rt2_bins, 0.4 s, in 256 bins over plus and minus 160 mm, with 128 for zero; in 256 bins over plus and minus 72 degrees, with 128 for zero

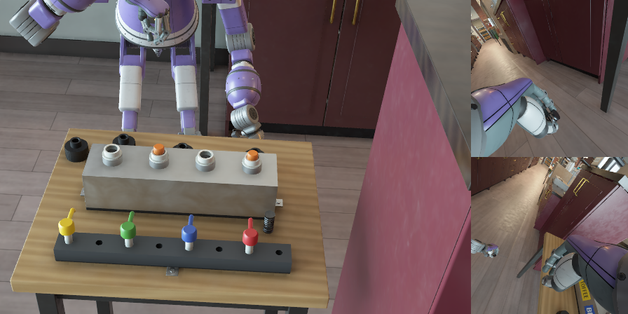R 474 1 1039, 0 0 -100, 41 91 0, 5, tips 15 37 124, 24 57 125, 6 57 125, -10 40 66. L 332 342 437, 22 -11 -97, -43 -90 1, 16, tips 15 -31 124, 24 -63 125, 5 -62 125, -11 -43 56. Base. Camera 1871 30 1789, -77 11 -63, 9 99 5

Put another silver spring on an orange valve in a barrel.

0 128 128 128 128 128 128 241 128 128 128 128 128 128 128 128 128 128 128 128 181 106 191 116 102 114 251 127 129 128 128 128 128 128 128 128 128 128 128 128 128 128
